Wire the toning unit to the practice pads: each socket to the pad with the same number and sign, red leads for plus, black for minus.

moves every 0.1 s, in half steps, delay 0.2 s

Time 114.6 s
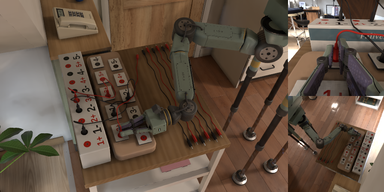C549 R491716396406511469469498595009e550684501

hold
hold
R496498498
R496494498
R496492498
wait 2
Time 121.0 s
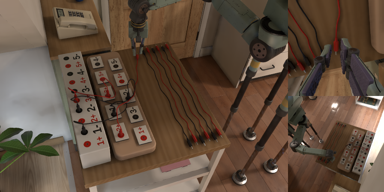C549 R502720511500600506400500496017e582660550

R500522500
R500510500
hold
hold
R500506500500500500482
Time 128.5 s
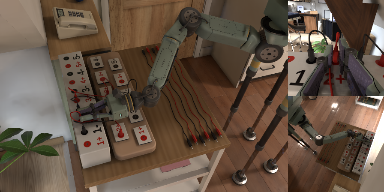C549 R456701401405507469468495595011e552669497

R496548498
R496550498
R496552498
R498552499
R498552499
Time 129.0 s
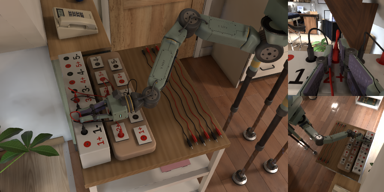C549 R456703401405507469469495595011e551671497

R495508497501500498500
hold
hold
hold
hold
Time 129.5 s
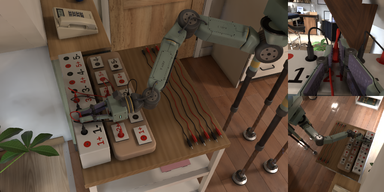C549 R456703401405506469469494595010e551671497

hold
R498502499500500500500
hold
hold
hold
R500500500
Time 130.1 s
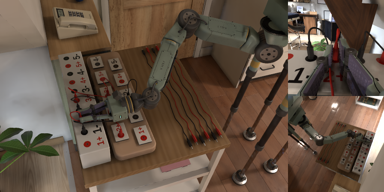C549 R456703401405506470469494595010e551671497

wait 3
R500502500500500500510
R498504499500500500507
R496506498499500497500
hold
R497508501
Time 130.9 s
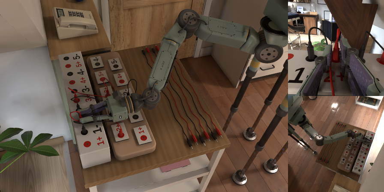C549 R456703401405506469469494595017e551671497

R499508502
R507506503
R526500510
R547490514501506494500
R561474512498522481500
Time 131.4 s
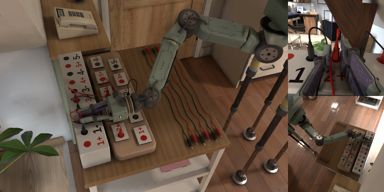C549 R456703401405507469469495595018e551671497

R565462507496536471500
R572462499494542466500e505468458
R574468498494542462500e500486453
R579474494491540460500e502486450
R579476489488536461500
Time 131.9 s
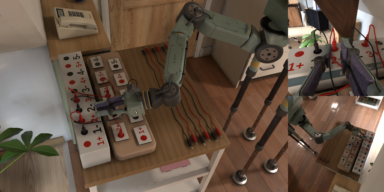C549 R473696403404526492493502600018e553662495

R582480487484534459500
R585484486482532455500
R585490486479528456500
R586492484476526457500e506488470
R586496484474526456500e507488477
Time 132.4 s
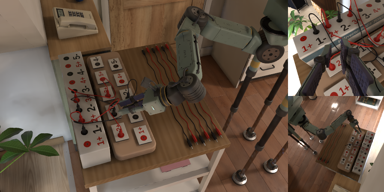C549 R494691401421559513525512596018e554659483

R588498483474526456500e502500481
R590506484474526456500e496516485
R593508483474528458500e498508490
R592512485475530459500e503494499
R595514484477534460500e503492499
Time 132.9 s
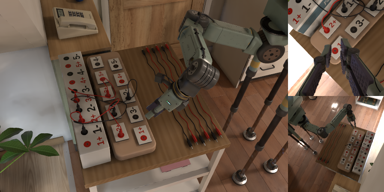C549 R516691396451587511552519583018e555659477

R589518486480536464500e498506499
R588522483482540464500e498506504
R583526485483542467500e498502508
R576528486484542470500e495512511
R564534487484540472500e489528513
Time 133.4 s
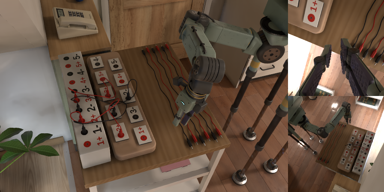C549 R540695392483599503580512559018e555659478

R545536491487534476500e489532514
R528530493491526482500e491526514
R512520497495516491500e495516511
R504510500497508496500e497510507
hold
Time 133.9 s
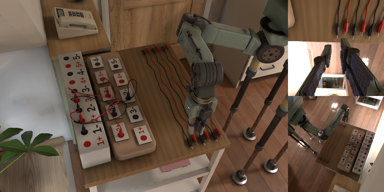C549 R552703390502600494595500532018e553664481

R500500500
hold
R500502500
R497514507
R493528514
R491546522
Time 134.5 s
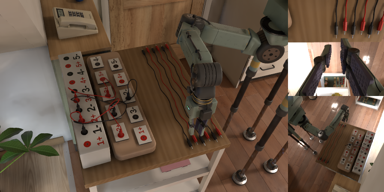C549 R552704390503600493595500530018e552665482

R490558524500498500500
R492564521e494528526
R495566515
R498560508
R500552504
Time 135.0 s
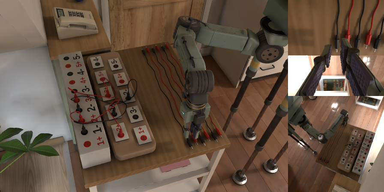C549 R550718395503600493595500531018e551672488

R500536500
R500524500
hold
R500504500
hold
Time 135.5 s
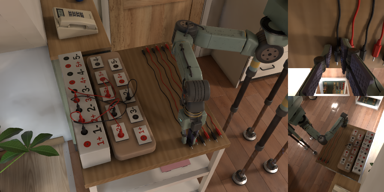C549 R550728396503600493595500530017e550678490

hold
R500504500500500500482
hold
hold
hold
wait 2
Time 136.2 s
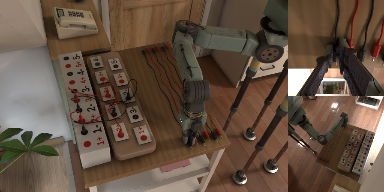C549 R550728396503600493595499530010e550678490

hold
hold
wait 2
R497500501501498503500
R496492503505496504500
R494476508509490509500
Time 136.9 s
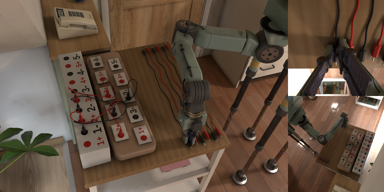C549 R550728396503600493595499530009e550679490

R490454515518480518500e509444478
R485440522525470526500
R479438525527464531500
R473442527523462531500
R469446527521460530500
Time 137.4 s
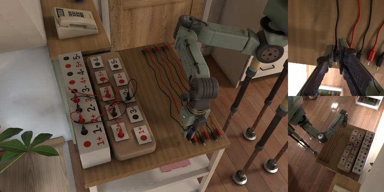C549 R548720399491599505590506544009e551669486

R466448528519458529500e517448515
R467454526516456530500
R465458525513456528500
R464462525510456529500
R461464525510454529500
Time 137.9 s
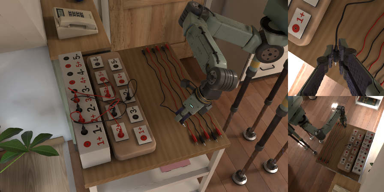C549 R540706406460591513563517576009e555655488

R460468523510454529500
R458472522507456530500e503516566
R455476520507456532500e503526572
R450480520506458534500e503540577
R448486519506462538500e505544572
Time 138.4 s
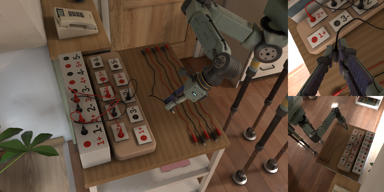C549 R530696412435576499522521595009e558652503

R444494519506466543500e510540571
R442504514504472546500e513528560
R442516510505476549500
R447532503506482552500
R455544500504488551500
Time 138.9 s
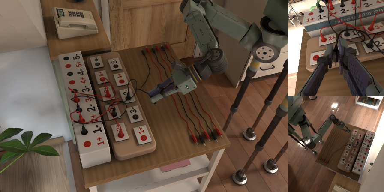C549 R516694417416549478483515597009e560662521

R469550496500492545500
R478552494500494536500
R489544495500496518500
R495532497
R498516499500500500500
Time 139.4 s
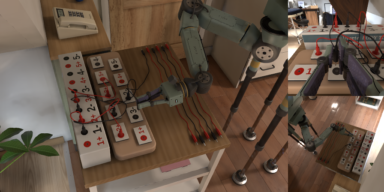C549 R505705417406512469469501595009e558673523

hold
hold
R499500502
hold
hold
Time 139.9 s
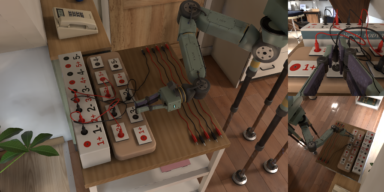C549 R505709417406510468468500595009e557676523

hold
R500502500
R498506499501500503500
R497510501
R497512501503500504500
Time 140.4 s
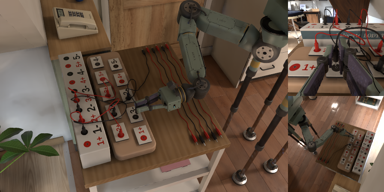C549 R505709417406510468468500595009e557676523

R497510501
R496508500
R496506500
R496506498
R498506499
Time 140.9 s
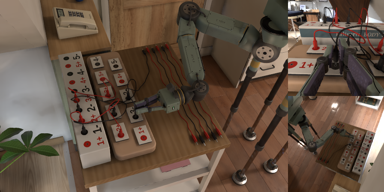C549 R504711417406509468468498595009e557677522

R500508500
R500512500
R500514500
R500516500
R497518501502500496500
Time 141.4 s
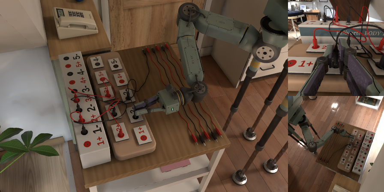C549 R503713417406508468468498595009e556679522

R497518501
R497522501503500495500
R497524501
R497528501502500492500
R496532500503500490500
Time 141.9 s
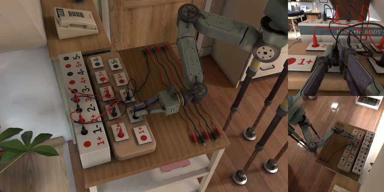C549 R504714417406508468468498595009e556680522

R496530500
R496534500504500491500
R496538500
R496542500
R496546500503500488500
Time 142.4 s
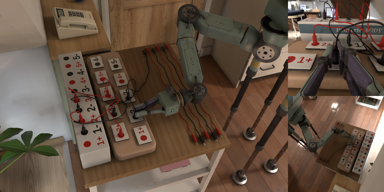C549 R503715417406508468468498595009e556681522

R496546500
R496504498500500500500
hold
hold
hold
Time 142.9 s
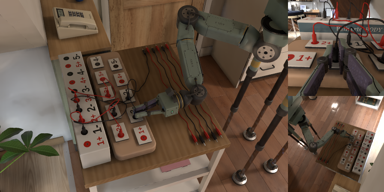C549 R503717417406507468468498595009e556682521

hold
hold
R496500498
R496496498
hold
hold
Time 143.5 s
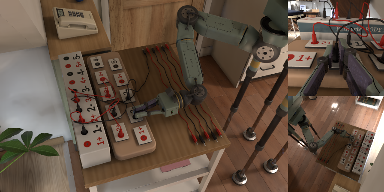C549 R503717417406508468468498595009e556681521

R500500500500500500500
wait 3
R500500500500500500510
R498498499500500500508
R498496499498500499500
R498498499
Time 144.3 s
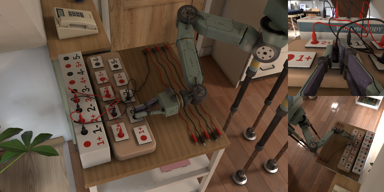C549 R503717417406509468468497595012e556681521

R500500500
R504502502
R512496503500498500500
R528488511
R537476520501488498500
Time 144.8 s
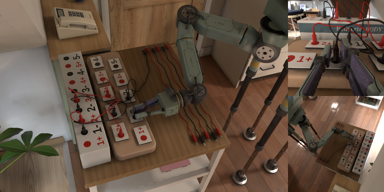C549 R504716417406509468468498595017e556681522

R534466526500470491500
R526458533500454487500
R521458539503448486500
R516460545505446485500
R509462551505446485500
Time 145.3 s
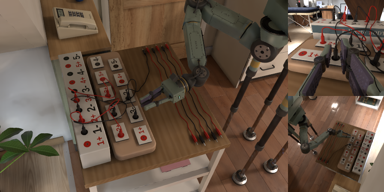C549 R511708423416515447447501585017e566672537

R505462558508446484500
R504464564511446486500
R500466573516446486500
R497468583520448487500
R496470591523450489500e519482502
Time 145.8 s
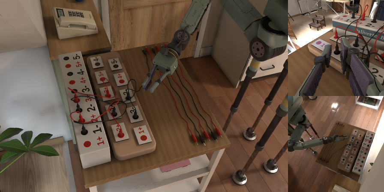C549 R514699437452530417414505551017e592657558

R493472601529454490500e502500501
R491476614537460493500e489512499
R490484622542466496500e483518498
R489490624547474499500e479520497
R490498622551480500500e478514494
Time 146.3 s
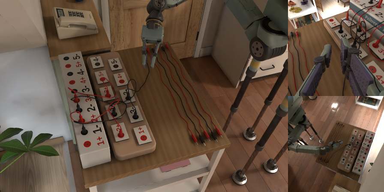C549 R513692464490555417401505515017e597654559

R491504620555482502500e480506490
R490508617554484504500e479502488
R491514609553484506500e481502489
R491518605553480506500e485490486
R492522598553478506500
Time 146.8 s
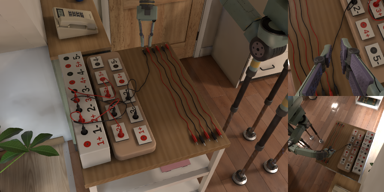C549 R510692495501586449400500499017e593657558

R490524598552476507500
R491530591549474508500
R492534576543476508500
R493534556535480506500
R496528531522486504500
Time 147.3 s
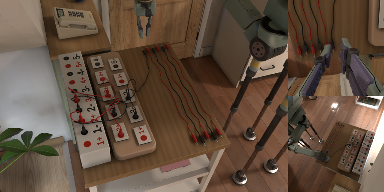C549 R509698520501600491402499478017e592653555

R497520514513490504500e502510505
Re500512504
hold
R500500500
hold
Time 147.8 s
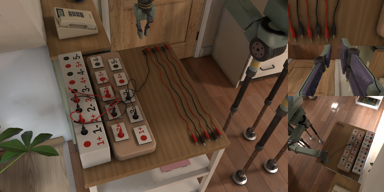C549 R508704526498600506405500468017e592653556

hold
hold
R500502500
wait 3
R503512493
R507526486
R512544479
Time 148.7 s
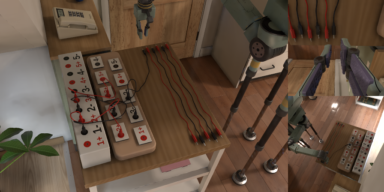C549 R508704526498600506405500469017e593653556

R514558476
R513566477498500499500
R509566482
R504562491
R503554495
